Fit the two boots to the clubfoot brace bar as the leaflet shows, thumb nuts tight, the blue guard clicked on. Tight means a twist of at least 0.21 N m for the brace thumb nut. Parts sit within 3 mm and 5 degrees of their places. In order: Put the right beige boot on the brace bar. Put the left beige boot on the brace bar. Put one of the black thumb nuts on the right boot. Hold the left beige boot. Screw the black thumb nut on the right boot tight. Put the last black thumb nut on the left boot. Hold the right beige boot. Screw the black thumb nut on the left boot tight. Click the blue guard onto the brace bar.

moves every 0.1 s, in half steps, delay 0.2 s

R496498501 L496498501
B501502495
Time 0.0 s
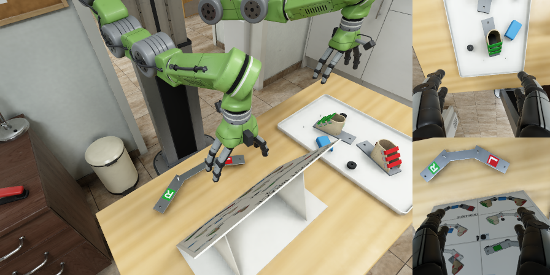C546 R509627351500600500588500548126t518426647i518574647m482574647r482426647e458579407 L602627443500600500412500452126t518574647i518426647m482426647r482574647e537580482

B503507483
B505513467
B508518452
B510523440
L503500500 B511525434
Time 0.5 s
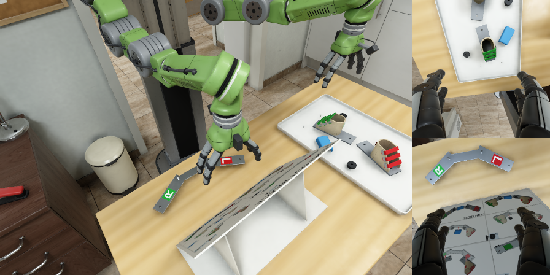C546 R500627346500600500592500540126t518426647i518574647m482574647r482426647e455579407 L601627430500600500408500460126t518574647i518426647m482426647r482574647e540580474

B511526432
B511524435
B510521443
B508517455
B505512469
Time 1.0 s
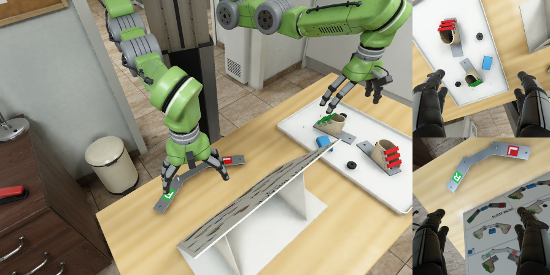C546 R478627338500600500599500517126t518426647i518574647m482574647r482426647e448579408 L596627395500600500401500483126t518574647i518426647m482426647r482574647e547580453

B502505486
hold
hold
hold
hold
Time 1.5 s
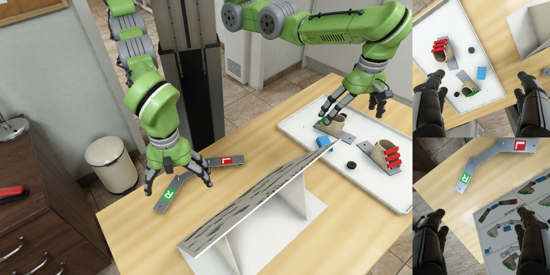C546 R472627337500600500599500511126t518426647i518574647m482574647r482426647e446579409 L593627387500600500401500489126t518574647i518426647m482426647r482574647e547580448

hold
hold
hold
hold
hold
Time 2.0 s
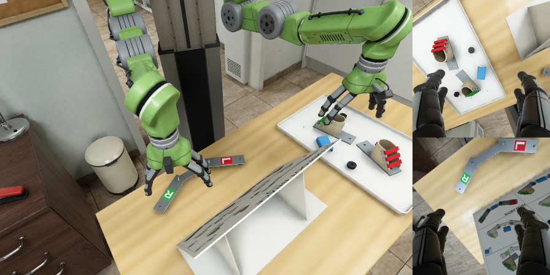C546 R472627337500600500599500511126t518426647i518574647m482574647r482426647e446579409 L593627387500600500401500489126t518574647i518426647m482426647r482574647e547580448

L500500518500492500500t500495500i500505500m500505500r500495500
L505506536500480500500t500489500i500511500m500511500r500489500e494512521
L508512554500470500500t500488500i500512500m500512500r500488500
L509514572500460500500t500490500i500511500m500511500r500489500
L512516587500452500500t500493500i500511500m500511500r500489500
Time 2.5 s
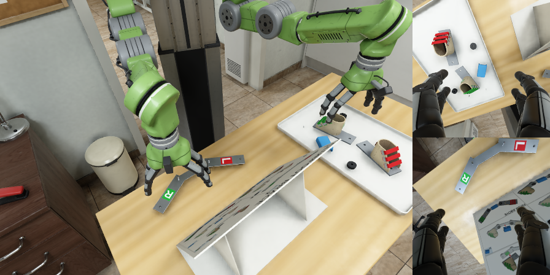C546 R472627337500600500599500511126t518426647i518574647m482574647r482426647e446580409 L594629394500600500403500476112t518564647i518436647m482436647r482564647e546582453

L515520596500446500500t500495500i500511500m500511500r500489500
L514520589500450500500t500495500i500511500m500511500r500489500
L509516574503458500500t500494500i500511500m500511500r500489500
L508512554503470500500t500493500i500510500m500510500r500490500
L505508536503480500500t500492500i500504500m500504500r500496500
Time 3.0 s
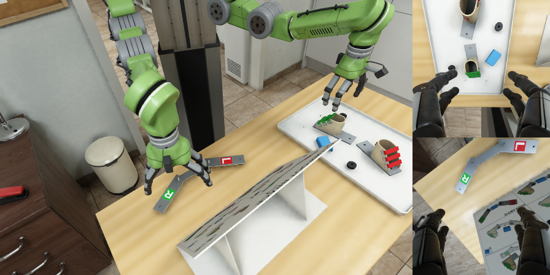C546 R472627337500600500599500511126t518426647i518574647m482574647r482426647e446579409 L598633416500600499423500436086t518554647i518452647m482452647r482548647e541588466

L500504518t500491500i500504500m500504500r500496500
L498498507500498500500t500495500i500501500m500501500r500499500
Lt500494500i500516498m500516498r500484498
L498498501t500502500i500502500m500502500r500498500
R497500503 L498500501t500497500i500499500m500499500r500501500
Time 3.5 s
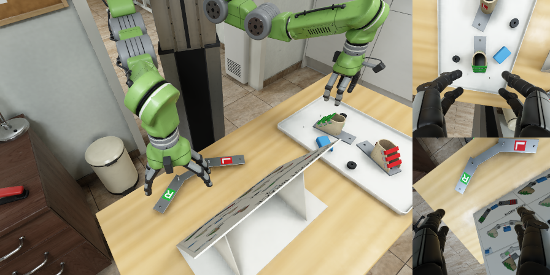C546 R472627337500600500599500511126t518426647i518574647m482574647r482426647e446580409 L599635421500600500429500429068t518544647i518460647m482460647r482540647e540589468

R498508501e500510497 L498508501e503516497
R498524501e500526497 L498524501e502532499
R497540503e500540497 L498540501e502544499
R497546503e500546497 L497546500e502546499
R497548503e500546497 L496546501e500548500
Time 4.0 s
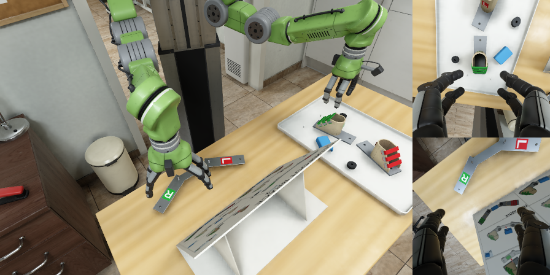C546 R472632337500600500599500511126t518426647i518574647m482574647r482426647e446585408 L599640421500600500429500430065t518541647i518459647m482459647r482541647e540595468

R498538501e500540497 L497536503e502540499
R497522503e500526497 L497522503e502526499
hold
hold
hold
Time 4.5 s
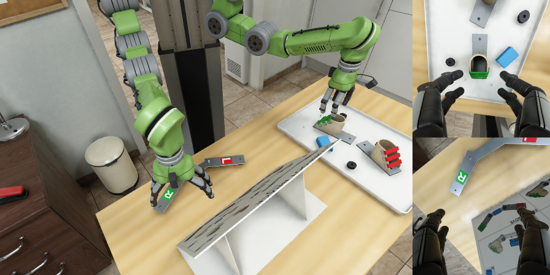C546 R472641337500600500599500511126t518426647i518574647m482574647r482426647e446593408 L599648421500600500429500430065t518541647i518459647m482459647r482541647e540603468

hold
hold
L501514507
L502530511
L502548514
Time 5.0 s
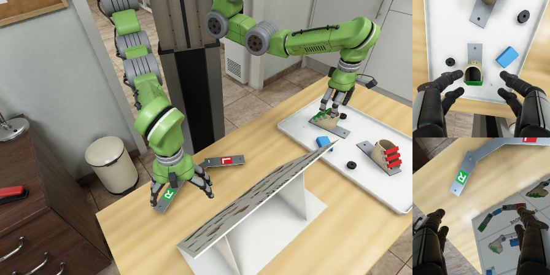C546 R472641337500600500599500511126t518426647i518574647m482574647r482426647e446593408 L599649421500600500429500430065t518541647i518459647m482459647r482541647e540604468

L502560511
L500562506
L498554501
L498542501
L497528503
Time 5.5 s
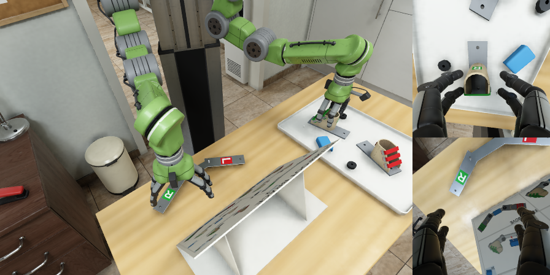C546 R472641337500600500599500511126t518426647i518574647m482574647r482426647e446593408 L600665423499600500429500430065t518541647i518459647m482459647r482541647e539611469

L497518503
L497512503
L498506501
hold
hold
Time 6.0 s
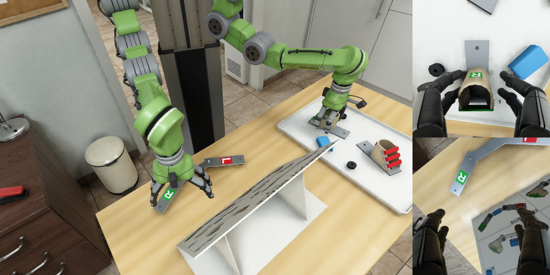C546 R472641337500600500599500511126t518426647i518574647m482574647r482426647e446593409 L600670423500600500429500430065t518541647i518459647m482459647r482541647e538613470

hold
hold
hold
L495496504
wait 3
L498502507
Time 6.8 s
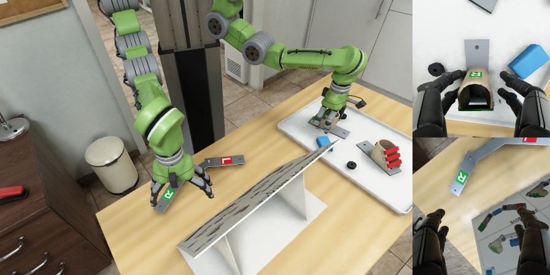C546 R472641337500600500599500511126t518426647i518574647m482574647r482426647e446593408 L600670424500600500429500430065t518541647i518459647m482459647r482541647e538613470

L496506514500498500500
L495508518502496499500
L493508517
L492508512500496500500
L492506509
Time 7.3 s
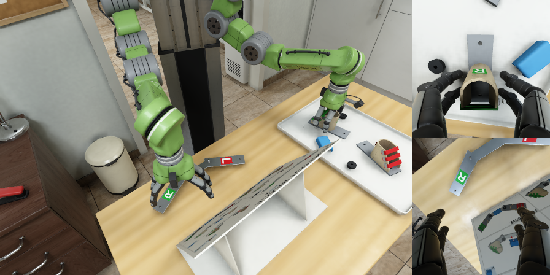C546 R472641337500600500599500511126t518426647i518574647m482574647r482426647e446593408 L599672426500600501430501428065t518541647i518459647m482459647r482541647e536614471

Le494516502
hold
L498498501
hold
R495500504 Lt500497500i500503500m500503500r500497500
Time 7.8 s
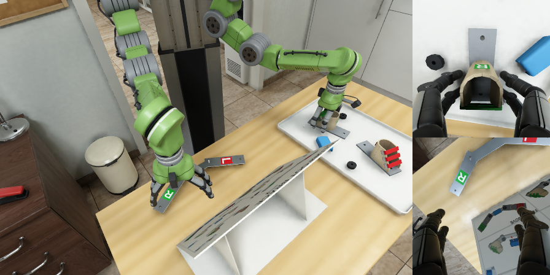C546 R472641337500600500599500511126t518426647i518574647m482574647r482426647e446593408 L598673427500600500431500427065t518541647i518459647m482459647r482541647e535616472

R483500504 L498500501t500492500i500508500m500508500r500492500
R466502506 Lt500488500i500512500m500512500r500488500
R443504510 Lt500496499i500505499m500505499r500495499
R425506515 L497498503t500484496i500523494m500523494r500477494
R410506515 Lt500497500i500503500m500503500r500497500
R403508516 Lt500491498i500512498m500512498r500488498
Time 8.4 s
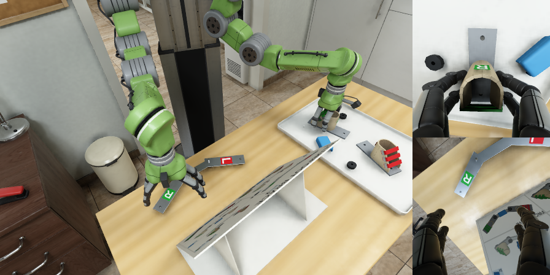C546 R463641339500600500599500511126t518426647i518574647m482574647r482426647e440597412 L598673427500600500431500427047t518532647i518469646m482468646r482531646e535616472

R401508517 Lt500480494i500528491m500528491r500472491
R401508517 Lt500473489i500538483m500538483r500462483
R403508516 Lt500476491i500534486m500533486r500467486
R403510516 Lt500480493i500528489m500528489r500472489
R403508516 Lt500483495i500525492m500525492r500475492
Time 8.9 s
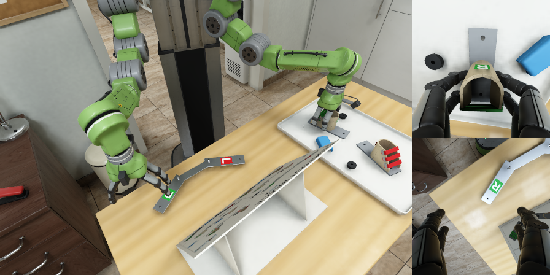C546 R437644343500600500599500511126t518426647i518574647m482574647r482426647e428601418 L598673428500600500431500427039t518528646i518472646m482472646r482528646e535616472

R400508516 L498496501t500485496i500523493m500523493r500477493
R401508514 L498482501t500486496i500522493m500521493r500479493
R404508518e464496510 L497464500499502498500i500520494m500520494r500480494e502494499
R412506515 L491448492500516500500t500487496i500519494m500519494r500481494
R427506513 L483444483500536500500
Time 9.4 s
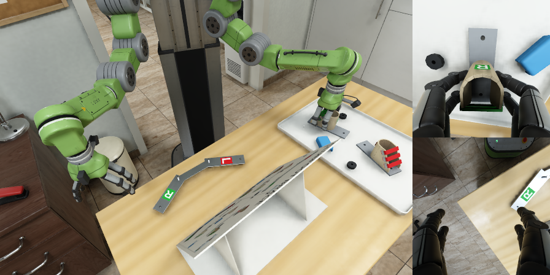C546 R411646347501600500599499511126t518426647i518574647m482574647r482426647e418602422 L598671427500600500431500428040t518528646i518472646m482472646r482528646e535615472

R447504509 L472460468500558500500
R464502507 L465480459500574500500
R483502504 L459492456501580502500
R494500502e499498498 L458496457501582502500t500486496i500520494m500520494r500479494e497514487
L457498460498582501500
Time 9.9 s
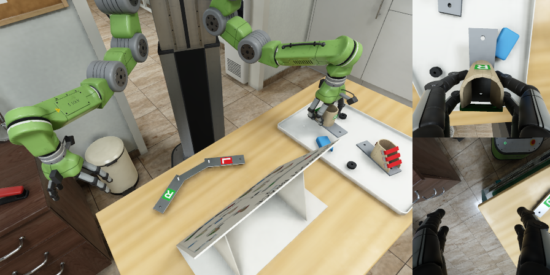C546 R395648349500600500599500511126t518426647i518574647m482574647r482426647e412602422 L591661420501600500405501467040t518528646i518472646m482472646r482528646e534613470

L456500462498582501500
L454498463500580503500
L453498464501580502500
L451498465500582500500
L447498467498582501500
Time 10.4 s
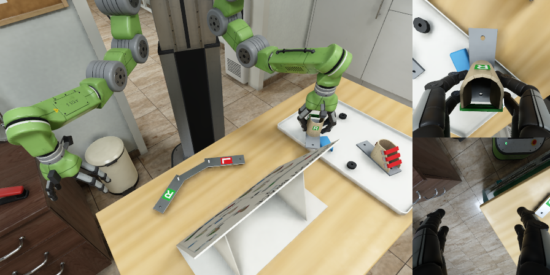C546 R395648349500600500599500511126t518426647i518574647m482574647r482426647e413601423 L579661409500600500409500542040t518528646i518472646m482472646r482528646e533616468

L440498465498580501500t500487496i500519494m500519494r500480494
L432500464498580501500
L418498460498578501500
L405498461501572502500
L398496465500566500500
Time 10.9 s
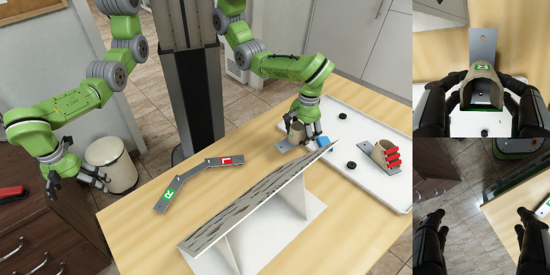C546 R395648349500600500599500511126t518426647i518574647m482574647r482426647e413601423 L562661399501600500464500593040t518528646i518472646m482472646r482528646e529618466

L391496470498564501500
L390498474500562503500
L390498477500562503500
L391498478498562501500
L389498480498562501500
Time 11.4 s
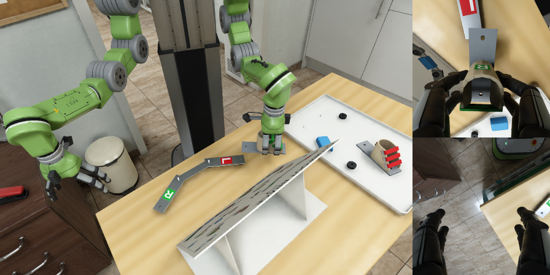C546 R395648349500600500599500511126t518426647i518574647m482574647r482426647e413601423 L534660390501600500525500597040t518528646i518472646m482472646r482528646e524618463

L389498480500560503500t500486496i500520494m500520494
L391498478500560503500
L391496478500562503500
L391496478498562501500
L391496478498562501500
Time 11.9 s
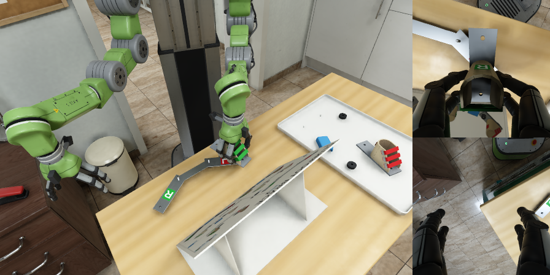C546 R395648349500600500599500511126t518426647i518574647m482574647r482426647e413601423 L504660383501600500575500566040t518528646i518472646m482472646r482528646e516618456

L391498478500562500500
L391498478500560503500
L391496478500560503500
L391496478498562501500
L392496477498562501500
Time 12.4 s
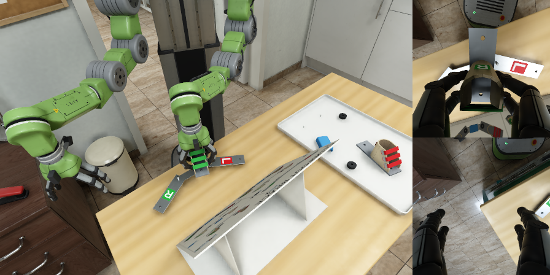C546 R395648349500600500599500511126t518426647i518574647m482574647r482426647e413601423 L473660377501600500599499514040t518528646i518472646m482472646r482528646e503615444

L405496479498554501500
L420494485497546503500
L443496489497534503500
L462498493498522501500
L478498496498514501500
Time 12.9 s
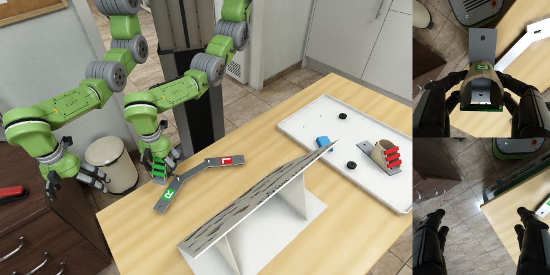C546 R395648349500600500599500511126t518426647i518574647m482574647r482426647e413601423 L447659372501600500593499464040t518528646i518472646m482472646r482528646e489610435

L486496496498508501500
L494496500498504501500
hold
hold
hold
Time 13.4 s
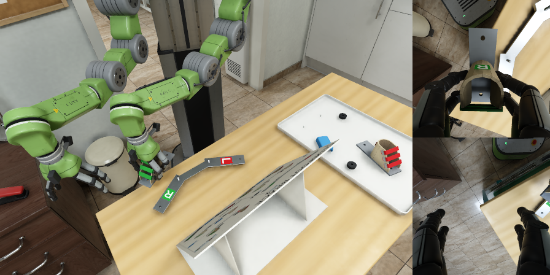C546 R395648349500600500599500511126t518426647i518574647m482574647r482426647e413601423 L442659371501600499589499455040t518528646i518472646m482472646r482528646e487608434

hold
R503498503
R504496505 L504498502
L507498502
hold
hold
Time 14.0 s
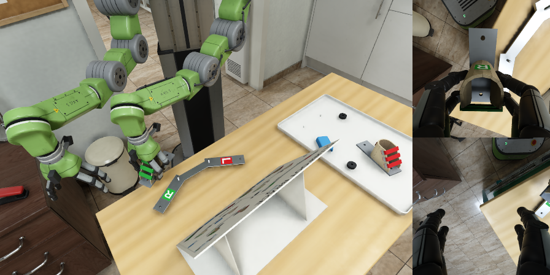C546 R395648349500600500599500511126t518426647i518574647m482574647r482426647e413601423 L443659371500600499589499455040t518528646i518472646m482472646r482528646e487609434

hold
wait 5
L506500489
L515500474
L524498461501500502500
L529498451
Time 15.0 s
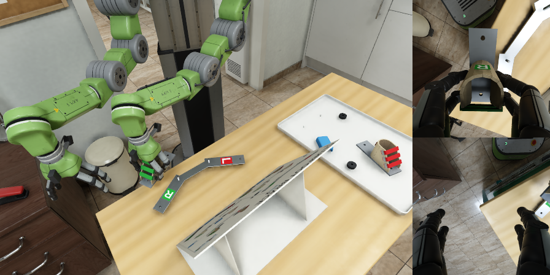C546 R395648349500600500599500511126t518426647i518574647m482574647r482426647e413601423 L443660369500600499589499455040t518528646i518472646m482472646r482528646e487608432

L527500452
L524500461t500487497m500519494
L521500469
L516502476498500501500
L511508485
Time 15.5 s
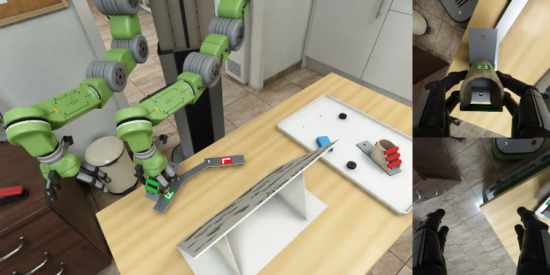C546 R395648349500600500599500511126t518426647i518574647m482574647r482426647e413601423 L450660357500600500589500455040t518529646i518472646m482472646r482528646e489603423

L508512493t500488497i500518495m500518495r500481495
L504514499
L503512500i500517495m500517495r500483495
L501506502t500489497
L501506504m500516495
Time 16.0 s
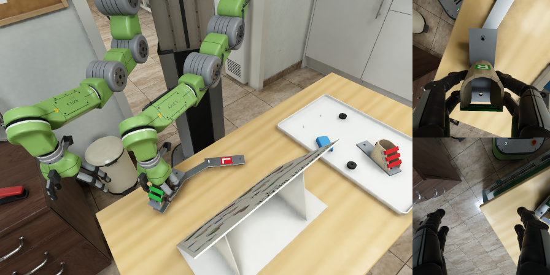C546 R395648349500600500599500511126t518426647i518574647m482574647r482426647e413601423 L452664353500600500589500455040t518529646i518472646m482472646r482528646e489602421

L501510504
L503514503
L503516503
L503518503t500488497i500518495m500518495r500482495
L503518503
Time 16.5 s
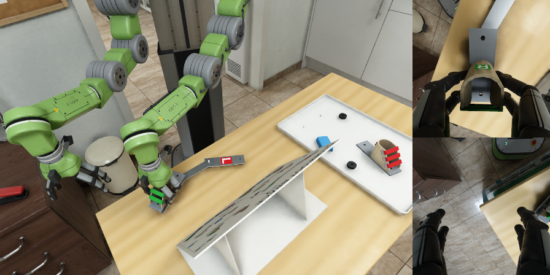C546 R395648349500600500599500511126t518426647i518574647m482574647r482426647e413601423 L452667353499600500589500455040t518529646i518472646m482472646r482528646e489603421

L501514502
L503508503
L501502504
hold
hold
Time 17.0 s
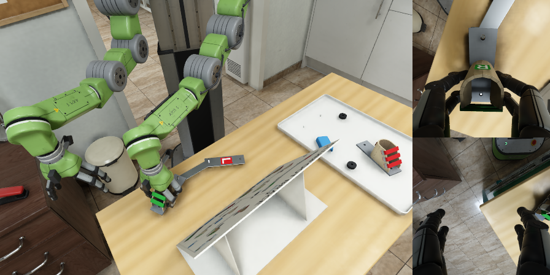C546 R395648349500600500599500511126t518426647i518574647m482574647r482426647e413601423 L452670353500600500589500455040t518529646i518472646m482472646r482528646e489604421

Lt500494499i500509498m500509498r500491498
L501500504t500501500i500501500m500501500r500499500
Li500499500m500499500r500501500
Lt500501500i500498500m500498500r500501500
L503500503t500502500i500498500m500498500r500502500
Lt500502500i500497500m500497500r500502500
Lt500508500i500492500m500492500r500508500
L503494503t500509500i500490500m500491500r500509500
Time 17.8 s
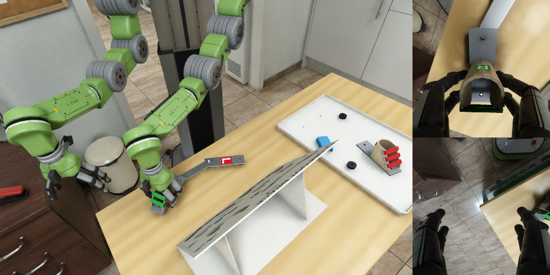C546 R395648349500600500599500511126t518426647i518574647m482574647r482426647e413601423 L452671353499600500589500455047t518532646i518469646m482469646r482531646e489604421

L503480503r500508500
L501464502m500495500
L501444502
L507428505
Re499498496 L531430518500496500500e516506510
